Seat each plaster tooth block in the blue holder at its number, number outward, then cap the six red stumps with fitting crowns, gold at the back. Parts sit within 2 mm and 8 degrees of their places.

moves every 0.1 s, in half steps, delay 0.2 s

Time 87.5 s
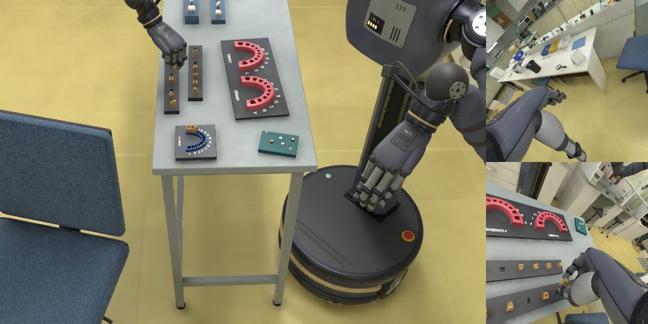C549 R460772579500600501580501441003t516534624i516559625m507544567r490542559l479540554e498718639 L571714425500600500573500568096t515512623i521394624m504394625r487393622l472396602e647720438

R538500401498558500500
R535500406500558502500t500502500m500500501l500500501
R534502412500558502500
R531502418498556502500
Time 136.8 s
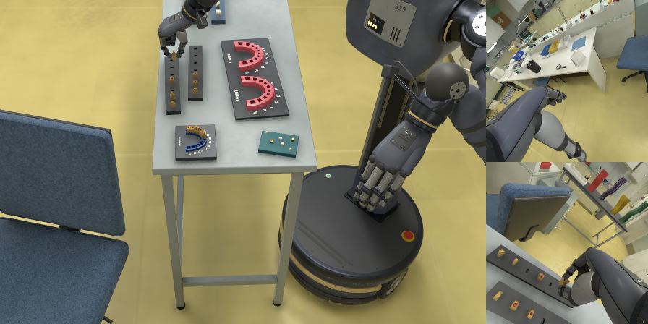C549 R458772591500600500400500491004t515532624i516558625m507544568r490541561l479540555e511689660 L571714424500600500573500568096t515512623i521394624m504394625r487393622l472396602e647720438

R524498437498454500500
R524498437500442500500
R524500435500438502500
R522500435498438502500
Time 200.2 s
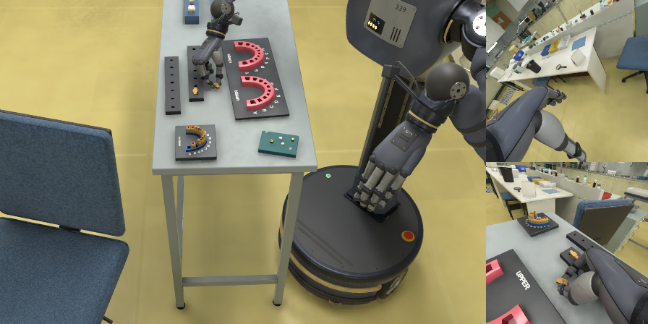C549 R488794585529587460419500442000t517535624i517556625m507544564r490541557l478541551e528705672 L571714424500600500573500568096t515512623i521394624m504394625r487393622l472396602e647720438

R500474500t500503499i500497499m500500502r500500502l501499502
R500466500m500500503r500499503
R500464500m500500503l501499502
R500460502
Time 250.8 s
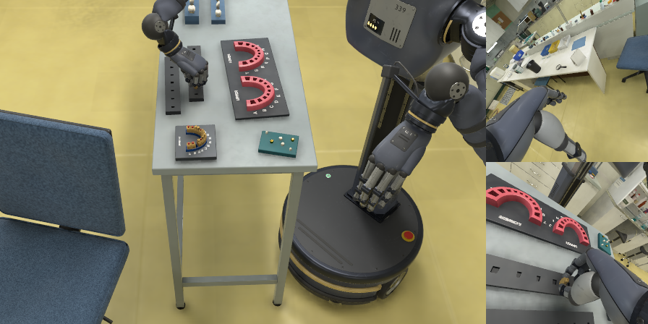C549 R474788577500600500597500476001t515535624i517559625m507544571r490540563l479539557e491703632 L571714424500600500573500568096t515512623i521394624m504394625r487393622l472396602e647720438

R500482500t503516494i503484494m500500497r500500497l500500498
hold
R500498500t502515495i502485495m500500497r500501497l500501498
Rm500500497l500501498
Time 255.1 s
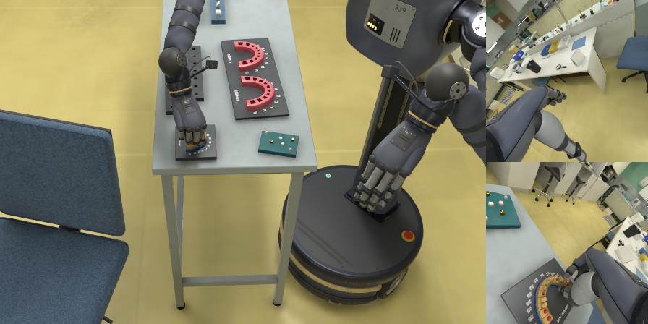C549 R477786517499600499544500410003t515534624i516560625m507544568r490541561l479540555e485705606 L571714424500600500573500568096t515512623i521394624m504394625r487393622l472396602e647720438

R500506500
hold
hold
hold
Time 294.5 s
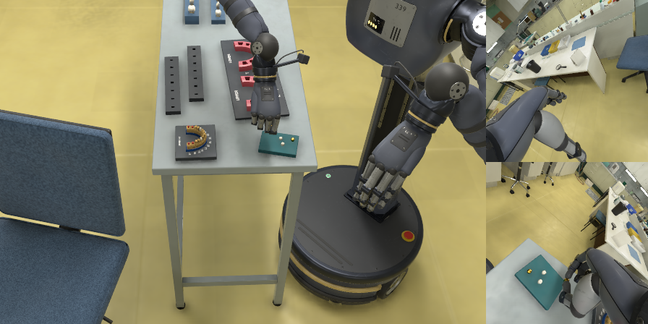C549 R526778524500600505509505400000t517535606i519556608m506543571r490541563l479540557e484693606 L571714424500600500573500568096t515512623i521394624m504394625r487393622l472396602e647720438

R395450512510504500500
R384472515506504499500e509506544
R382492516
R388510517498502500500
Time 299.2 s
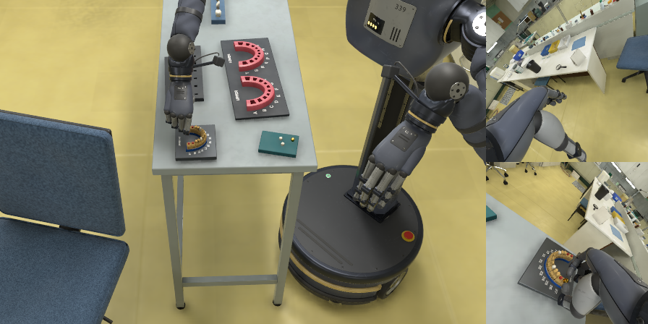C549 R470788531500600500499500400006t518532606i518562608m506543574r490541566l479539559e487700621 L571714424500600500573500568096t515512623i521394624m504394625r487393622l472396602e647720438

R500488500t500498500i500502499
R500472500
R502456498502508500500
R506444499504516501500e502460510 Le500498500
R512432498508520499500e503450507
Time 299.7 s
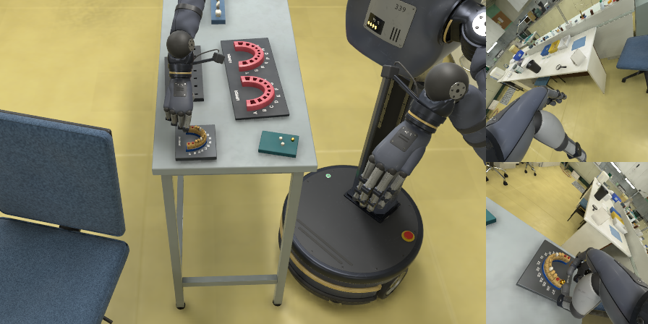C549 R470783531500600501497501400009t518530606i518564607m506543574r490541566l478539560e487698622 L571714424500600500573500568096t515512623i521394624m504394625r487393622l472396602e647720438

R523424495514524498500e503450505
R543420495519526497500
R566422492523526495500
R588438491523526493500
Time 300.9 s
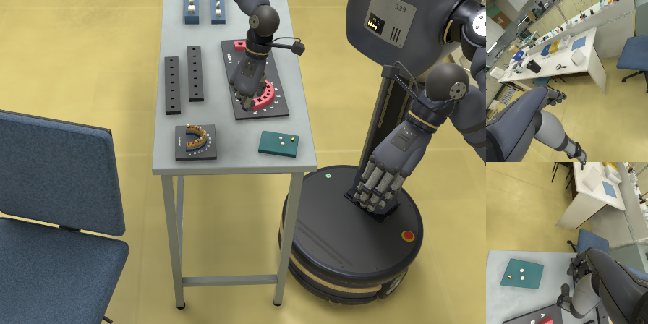C549 R519760528514596524448528419009t518530606i518564607m506543574r490541566l478539560e486677604 L571714424500600500573500568096t515512623i521394624m504394625r487393622l472396602e647720438

R551568500484526512500
R534566501482526513500e505570428
R522562501483526516500
R514556500485526516500
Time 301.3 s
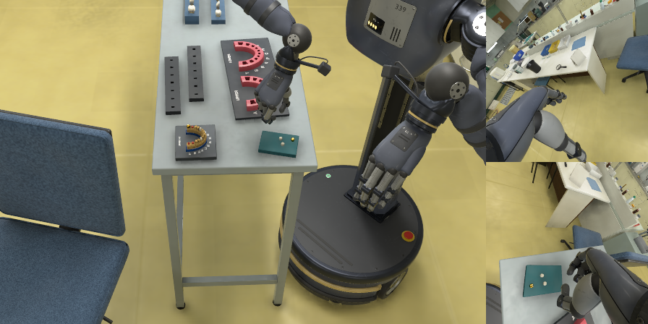C549 R533775527509599510430513430009t518530606i518564607m506543574r490541566l478539560e485691583 L571714424500600500573500568096t515512623i521394624m504394625r487393622l472396602e647720438

R508550501488526512500
R504538501493522507500
R502530502497516504500
R500516502500508502500
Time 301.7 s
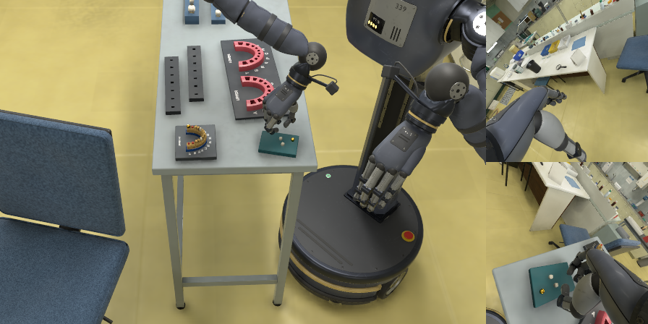C549 R534785527501600501419502442009t518530606i518564607m506543574r490541566l478539560e488703575 L571714424500600500573500568096t515512623i521394624m504394625r487393622l472396602e648720438

R500506502
hold
hold
R500508500
R500518500e503506492
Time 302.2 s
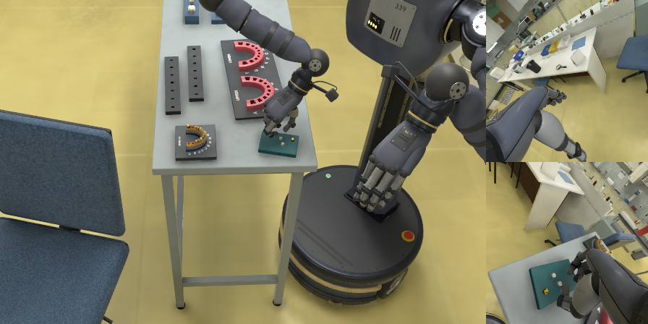C549 R534788527500600500416500446009t518530606i518564607m506543574r490541566l478539560e489708573 L571714424500600500573500568096t515512623i521394624m504394625r487393622l472396602e648720438

R502522500
R502518498
R500516500
R500514502
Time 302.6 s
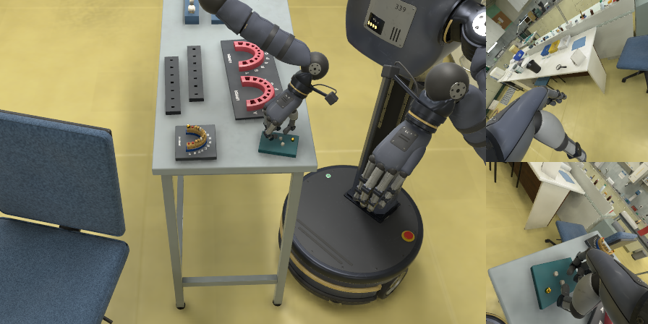C549 R535791527500600500416500446009t518530606i518564607m506543574r490541566l478539560e490710572 L571714424500600500573500568096t515512623i521394624m504394625r487393622l472396602e647720438

R500512502
R500508500
R500504500
hold
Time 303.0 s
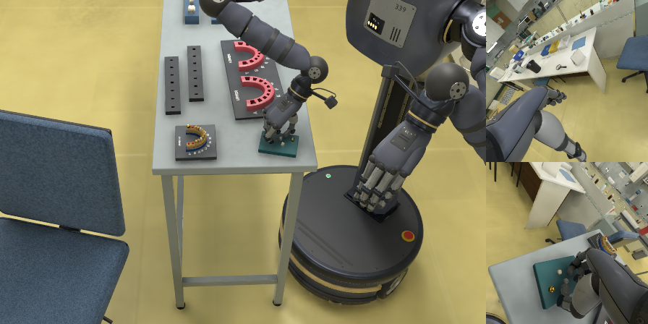C549 R535794527500600500416500446009t518530606i518564607m506543574r490541566l478539560e490712572 L571714424500600500573500568096t515512623i521394624m504394625r487393622l472396602e647720438

Ri500500501
hold
Rt500504500i500497501
Rt500505500i500495500
hold
Ri501495500
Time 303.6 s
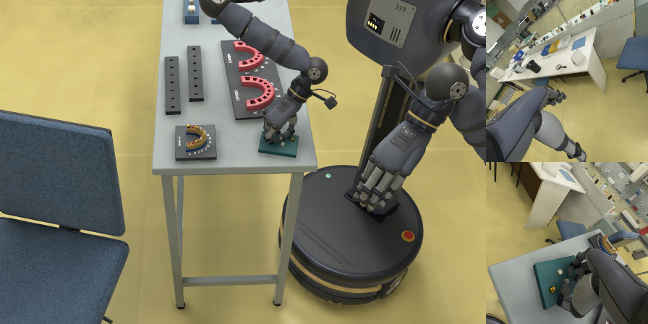C549 R534795527500600500416500446007t518532606i518563608m506543574r490541566l478539560e490712572 L571714424500600500573500568096t515512623i521394624m504394625r487393622l472396602e647720438

Rt500501500i501495500
Rt500501500
Rt500502500i500495500
Rt500498500i500499500
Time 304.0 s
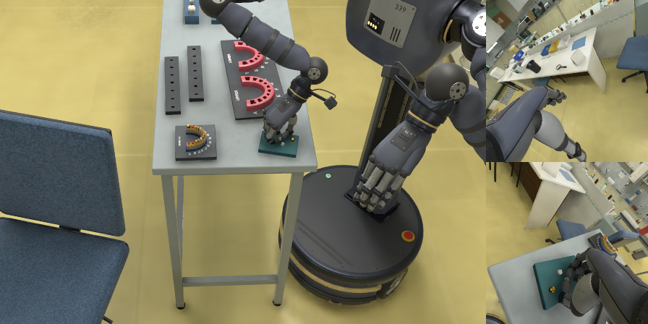C549 R534795527500600500416500446000t518535606i519558608m506543574r490541566l478539560e490712572 L571714424500600500573500568096t515512623i521394624m504394625r487393622l472396602e647720438

Rt500500499i500498499m500500498r500500499l500500499
Rt500501498m500500497r500500497l501500497
Ri500497499m500500497
Rt500502499m500500497r500500497l501500497
Rt500502500m500500497r499500497l500501498
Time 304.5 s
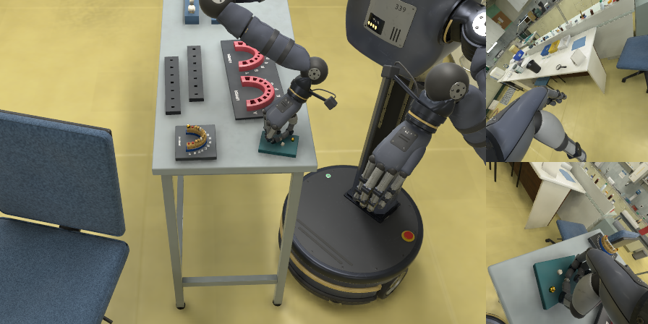C549 R534795527500600500416500446000t518535606i519556607m506543572r491541564l479539558e490712572 L571714424500600500573500568096t515512623i521394624m504394625r487393622l472396602e647720438

Rm500500497
Rr500501498l500501499
Rr500501499
hold
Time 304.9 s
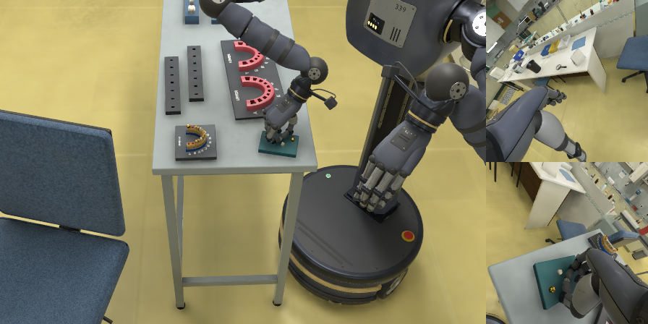C549 R535795527500600500416500446000t518535606i519556608m506543568r490541561l479540555e490712572 L571714424500600500573500568096t515512623i521394624m504394625r487393622l472396602e647720438

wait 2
R500498500t500501500m500500501
R500496500r500500501l500500501
R500492500
R500484500i500499499m500500501r500500501
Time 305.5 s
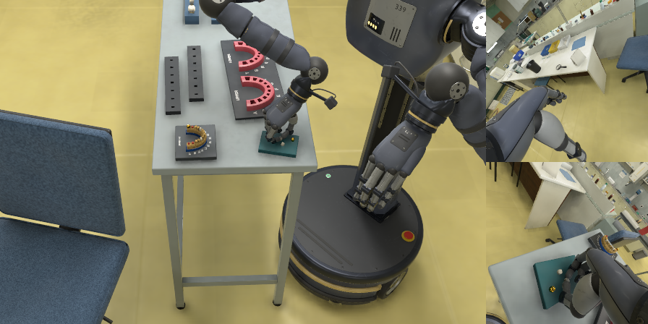C549 R535795527500600500416500446000t517535606i519556608m506543568r490541560l479540555e490712572 L571714424500600500573500568096t515512623i521394624m504394625r487393622l472396602e647720438

R498472500500496500500r500500501
R496460499503488496500m500500502l501499501e490456513
R494448499505482493500i500499500e484436524
R486434500510478487500r500500501e481420548
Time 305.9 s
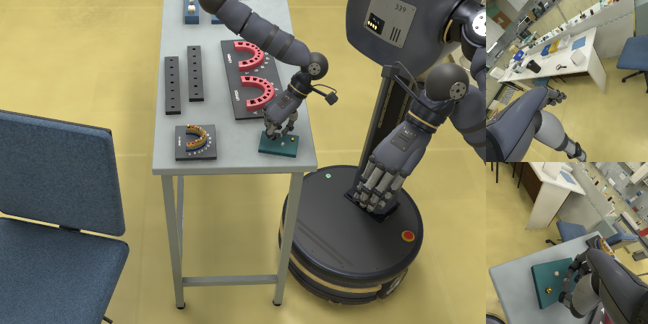C549 R534790527501600500417501444000t517535606i519556608m506543569r490541562l478540556e489710573 L571714424500600500573500568096t515512623i521394624m504394625r487393622l472396602e647720438

R476424500515476484500e481406568
R453418501517476482500e489396587
R431418501517478482500e496408605
R409430502515478484500e504434608
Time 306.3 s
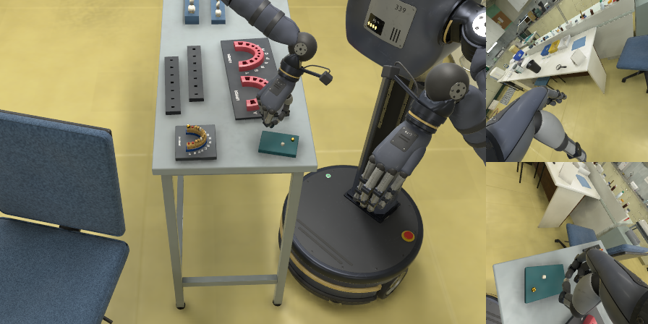C549 R531776527509599510428513432000t517535606i519556608m506543571r490541563l479539557e486693582 L571714424500600500573500568096t515512623i521394624m504394625r487393622l472396602e647720438

R390450503514476486500
R380474504509476491500
R378492505502476498500e504522565
R383508508495476503500e502538555
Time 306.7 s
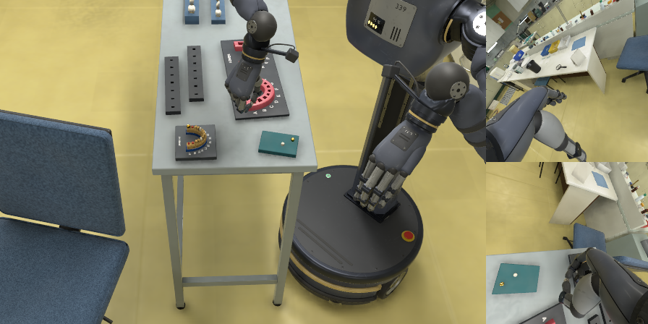C549 R510762528517596523443528423000t517535606i519556608m506543571r490541563l479539557e486678604 L571714425500600500573500568096t515512623i521394624m504394625r487393622l472396602e647720438

R393520512491476507500e503532547
R409532510484476510500e504530539
R425544511478476511500e506532539
R444552508476476510500e505538533
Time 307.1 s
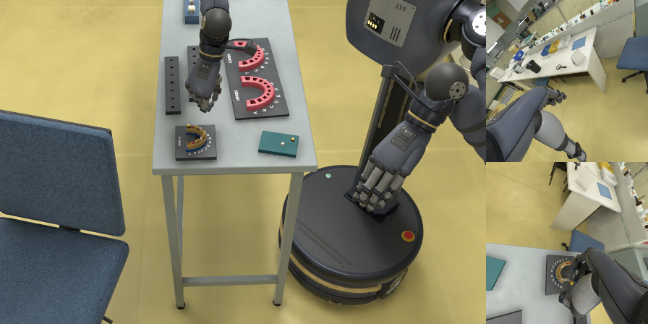C549 R485764530511597521456523413000t517535606i519556608m506543571r490541563l479539557e487683616 L571714424500600500573500568096t515512623i521394624m504394625r487393622l472396602e648720438

R461556506478476511500e505546533
R479556505481476507500
R491552505485478504500
R498542502491484503500
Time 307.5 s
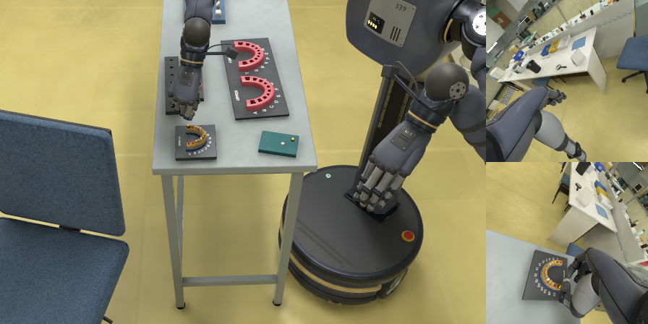C549 R473777531502600504474505404000t517535606i519556608m506543571r490541563l479539557e488694624 L571714425500600500573500568096t515512623i521394624m504394625r487393622l472396602e648720438

R500532500496490501500
R500518500
hold
hold
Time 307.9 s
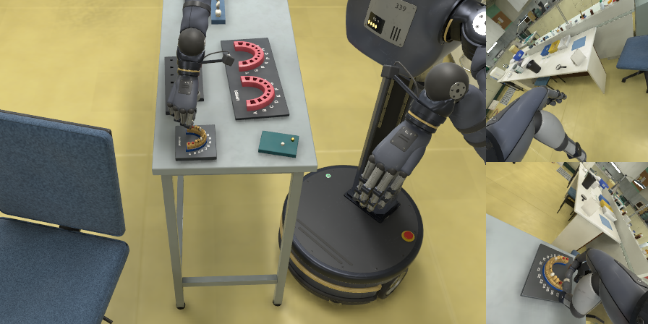C549 R473784531500600500482500402000t517535606i519556608m506543571r490541563l479539557e488696623 L571714424500600500573500568096t515512623i521394624m504394625r487393622l472396602e648720438

hold
R504504499
R505510497
R502512498
R500510500
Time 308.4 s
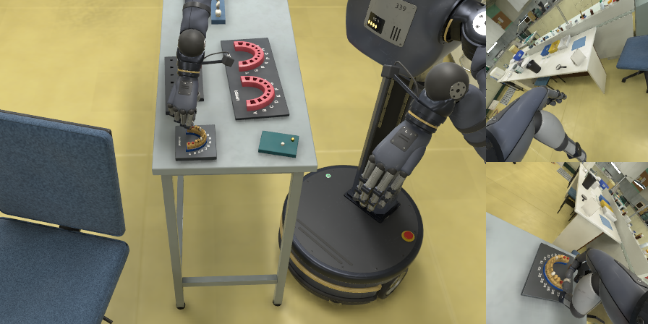C549 R473785531500600500482500402000t517535606i519556608m506543571r490541563l479539557e487697623 L571714424500600500573500568096t515512623i521394624m504394625r487393622l472396602e648720438

hold
hold
hold
R498500502
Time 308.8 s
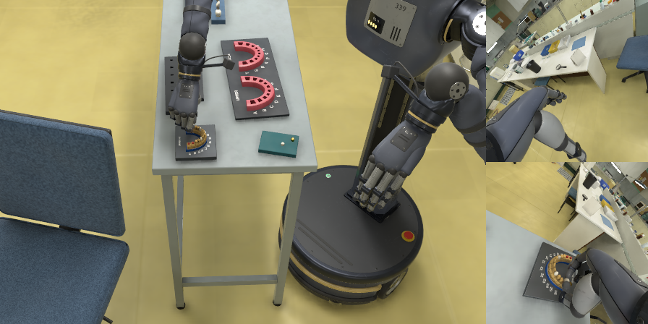C549 R473787531500600500482500402000t517535606i519556608m506543571r490541563l479539557e487698622 L571714424500600500573500568096t515512623i521394624m504394625r487393622l472396602e648720438

R498502502
R500504502
R500506500
R500506500
R500506500
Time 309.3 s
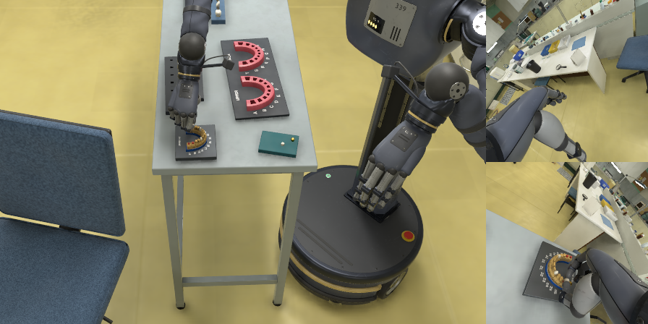C549 R473787531500600500482500402000t517535606i519556608m506543571r490541563l479539557e487698622 L571714424500600500573500568096t515512623i521394624m504394625r487393622l472396602e648720438

hold
hold
hold
Rt500501500
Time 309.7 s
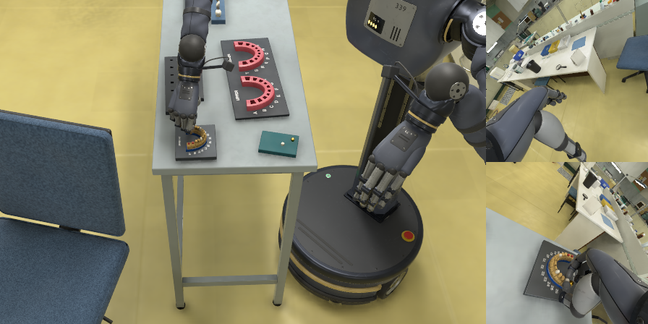C549 R473788531500600500482500402000t517535606i519556608m506543571r490541563l479539557e487698622 L571714424500600500573500568096t515512623i521394624m504394625r487393622l472396602e648720438

Rt500500499i500499500
Rt500498500i500502500
Rt500497500i500503500
Rt500496502i499504500
Rt500498500i499504500m500500501r500500501l500500501
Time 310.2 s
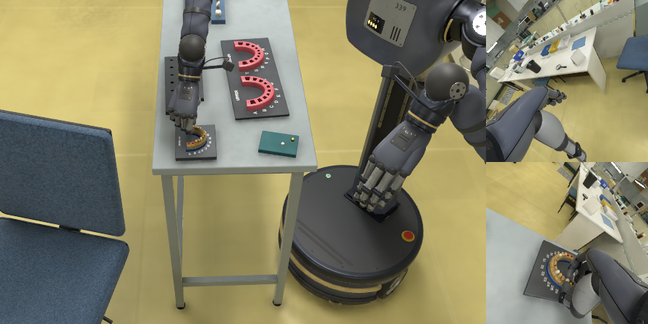C549 R473788531500600500482500402001t517534606i518557608m506543571r490541563l479539557e487698622 L571714424500600500573500568096t515512623i521394624m504394625r487393622l472396602e648720438

Rm500500502r500500502l500500502
Rt500501499m500500502
Rm500500502r500500502l500500502
Rr500499501
hold
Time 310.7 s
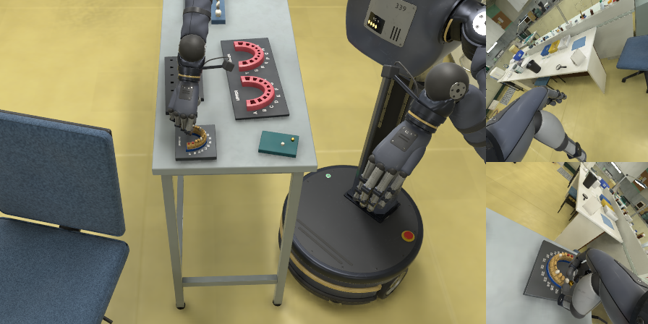C549 R473788531500600500482500402005t517532606i518562608m506543573r490541565l479539559e487698622 L571714424500600500573500568096t515512623i521394624m504394625r487393622l472396602e648720438

hold
R500486500t500498500i500502499
R502468500500498500500
R506452499500494500500
R514446498500488500500m500500501
R537446494500486500500
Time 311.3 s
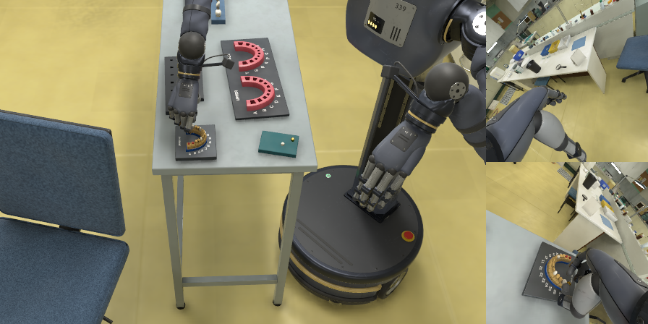C549 R473784531500600500483500401008t517531606i518564607m506543574r490540566l479539560e488696624 L571714424500600500573500568096t515512623i521394624m504394625r487393622l472396602e648720438

R564452490500484500500e504478511
R589466485500482500500e500482498
R608480482500482500500
R618494480500484498500
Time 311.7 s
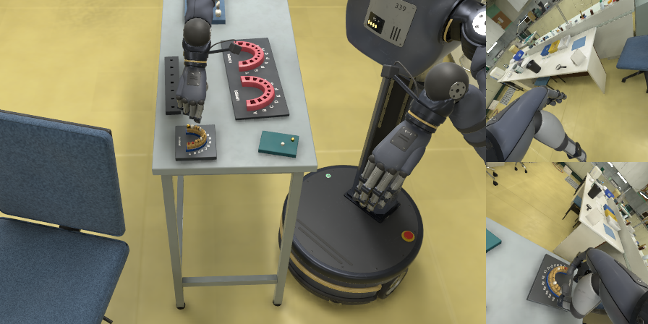C549 R481774530500600500492500400008t517530606i518564607m506543574r490540566l479539560e489693626 L571714424500600500573500568096t515512623i521394624m504394625r487393622l472396602e648720438

R620498480500484498500
R616502481500484500500
R608506482500482500500
R597514485500482498500e486514445
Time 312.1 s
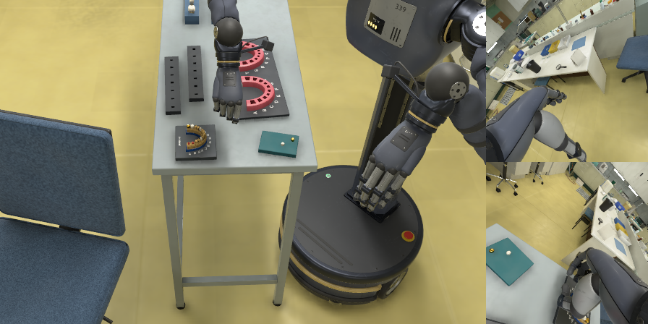C549 R505771526500600500505500400008t517530606i518564607m506543574r490540566l479539560e487693622 L571714424500600500573500568096t515512623i521394624m504394625r487393622l472396602e647720438

R585522487500484498500
R571534489500484500500
R554542492500482500500
R535546495500482500500
